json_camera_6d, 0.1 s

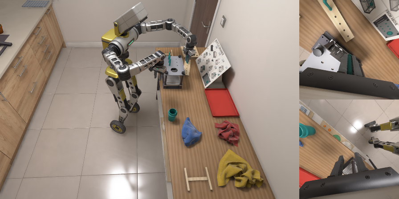R 65 -170 1485, -3 66 75, -83 -44 34, 33. L 333 -353 1684, -2 65 76, 52 65 -55, 11. Base. Camera 1238, 3 -65 -76
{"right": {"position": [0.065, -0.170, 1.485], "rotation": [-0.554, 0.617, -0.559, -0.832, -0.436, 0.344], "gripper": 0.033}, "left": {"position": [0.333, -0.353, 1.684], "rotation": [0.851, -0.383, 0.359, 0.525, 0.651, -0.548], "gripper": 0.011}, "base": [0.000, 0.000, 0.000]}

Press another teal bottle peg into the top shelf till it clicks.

{"right": {"position": [0.065, -0.171, 1.485], "rotation": [-0.554, 0.617, -0.558, -0.832, -0.436, 0.344], "gripper": 0.033}, "left": {"position": [0.294, -0.352, 1.646], "rotation": [0.851, -0.381, 0.361, 0.524, 0.653, -0.547], "gripper": 0.000}, "base": [0.000, 0.000, 0.000]}
